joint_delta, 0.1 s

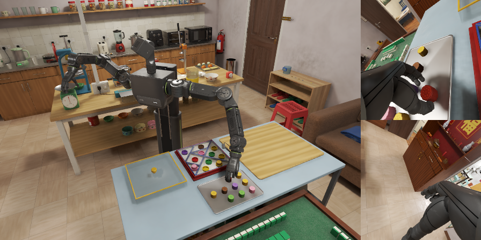R joints 52 117 -28 117 109 -69 13, 359 -439 400, 0 0 -100, 100 0 0, 81, tips 13 -10 103, 18 89 104, 3 90 105, -11 90 102, -24 88 86. L joints 81 96 -119 72 144 -26 -59, 354 651 36, 0 0 -100, -100 -3 0, 42, tips 13 -12 105, 20 -67 105, 5 -66 106, -8 -34 55, -18 -33 50. Torso joints 729. Base. Camera 1255 842 934, -76 -40 -50, -45 89 -4

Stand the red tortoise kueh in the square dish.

L504491478491537508469491t500496500i500505500m500506500r500499499l500500499 B500500500
